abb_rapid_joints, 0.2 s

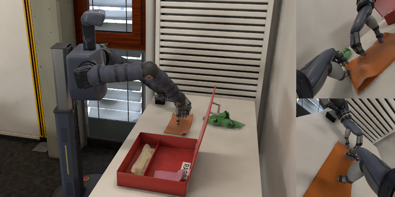R joints 102 6 -144 76 13 19 90, 571 35 837, 2 9 -100, 24 97 9, 69, tips 15 5 124, 21 89 126, 4 89 126, -13 90 122, -27 91 108. L joints 43 50 -71 96 -20 -10 84, 609 149 833, 48 -35 -81, -69 42 -59, 18, tips 15 -30 124, 21 -63 125, 4 -63 125, -12 -64 121, -28 -66 109. Torso joints 681. Base. Camera 482 -1881 1747, -5 92 -38, 100 6 0
T_ROB_R: MoveAbsJ [101.6,6.3,-143.7,75.5,13.4,18.8,90.4], vmax, fine, tool0;
T_ROB_R: g_MoveTo 69.4;
T_ROB_R: Set_thumb [15.1,4.6,124.3];
T_ROB_R: Set_index [21.1,88.9,125.7];
T_ROB_R: Set_middle [4.3,89.1,125.6];
T_ROB_R: Set_ring [-12.8,89.6,121.7];
T_ROB_R: Set_little [-27.4,91.3,108.5];
T_ROB_L: MoveAbsJ [42.8,50.5,-70.7,95.5,-19.5,-10.1,83.8], vmax, fine, tool0;
T_ROB_L: g_MoveTo 17.8;
T_ROB_L: Set_thumb [15.1,-30.3,124.3];
T_ROB_L: Set_index [21.0,-63.2,125.1];
T_ROB_L: Set_middle [3.9,-63.0,124.8];
T_ROB_L: Set_ring [-12.3,-63.7,121.4];
T_ROB_L: Set_little [-27.7,-65.8,109.5];
Set_torso [680.8];
Set_base [0.0,0.0,0.0];

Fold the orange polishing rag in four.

T_ROB_R: MoveAbsJ [100.8,5.7,-143.8,74.0,13.0,19.9,89.8], vmax, fine, tool0;
T_ROB_R: g_MoveTo 69.5;
T_ROB_R: Set_thumb [15.2,4.6,124.3];
T_ROB_R: Set_index [21.1,89.1,125.7];
T_ROB_R: Set_middle [4.4,89.2,125.6];
T_ROB_R: Set_ring [-12.9,89.7,121.6];
T_ROB_R: Set_little [-27.3,91.4,108.7];
T_ROB_L: MoveAbsJ [42.5,50.4,-70.5,95.5,-19.7,-10.2,83.7], vmax, fine, tool0;
T_ROB_L: g_MoveTo 17.5;
T_ROB_L: Set_thumb [15.2,-30.7,124.2];
T_ROB_L: Set_index [21.0,-63.4,125.1];
T_ROB_L: Set_middle [3.9,-62.7,125.1];
T_ROB_L: Set_ring [-12.3,-63.7,121.5];
T_ROB_L: Set_little [-27.9,-66.2,109.4];
